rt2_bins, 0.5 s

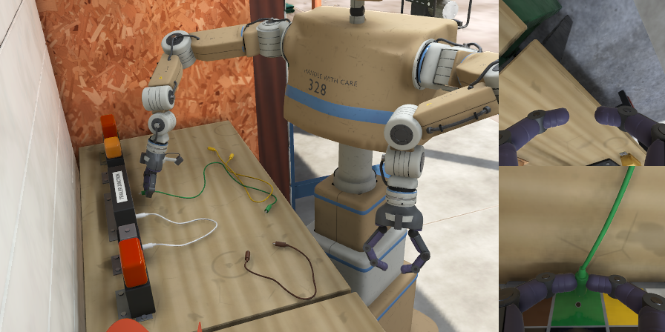R 441 -458 830, 32 -14 -94, 48 87 4, 7, tips 0 -12 129, 0 11 130. L 387 341 917, 28 13 -95, -42 91 0, 24, tips 0 21 130, 0 -20 131. Base. Camera 1160 724 1631, -62 -63 -48, -69 73 -6

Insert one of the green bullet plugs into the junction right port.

0 140 121 128 130 130 132 255 128 128 128 128 128 128 128 128 128 128 128 128 206 128 128 128 128 128 128 128 128 128
